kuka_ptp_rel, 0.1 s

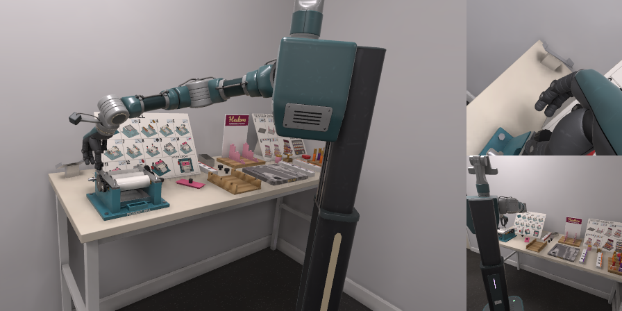R joints 76 23 -92 75 38 -80 95, 679 -93 921, 4 -3 -100, 83 -56 5, 38, tips 15 16 125, 24 69 126, 6 69 125, -10 40 65, -22 40 58. Torso joints 756. Base. Camera 128 768 1213, 9 -97 -24, -99 -12 9

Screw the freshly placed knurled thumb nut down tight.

PTP_REL {A1 0.03, A2 1.46, A3 0.06, A4 1.11, A5 0.01, A6 0.84, A7 -1.22}
GRIP(28.4)
SET_thumb({thumb_x -0.4, thumb_y 1.6, thumb_z 0.3})
